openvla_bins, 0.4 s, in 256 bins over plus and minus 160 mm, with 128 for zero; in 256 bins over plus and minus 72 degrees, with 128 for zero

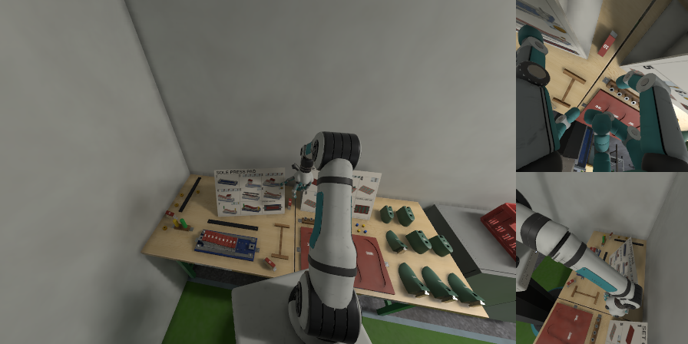R 240 117 978, -4 85 53, 86 30 -41, 86, tips 0 -115 132, 45 -15 147, -9 -13 117, 13 -18 90, -45 -14 147. Base. Camera 1754, 0 -72 -69

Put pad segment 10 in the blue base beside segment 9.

138 151 118 127 156 147 131 128 131 130 128 128 128 128 128 128 128 128 128 128 128 128 128 128 128
